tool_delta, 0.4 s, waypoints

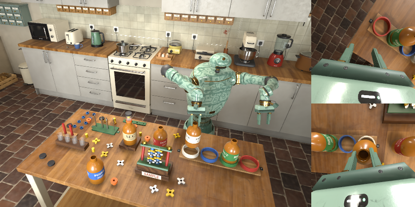R 279 861 1086, -1 92 -39, -100 -1 2, 37. L 743 860 1112, 4 92 -39, -100 0 -9, 54. Base. Camera 1106, 1 54 84, 100 -2 0

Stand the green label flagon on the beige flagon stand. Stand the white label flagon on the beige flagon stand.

R520505524500501499464 L499500499500499500500 B500500500
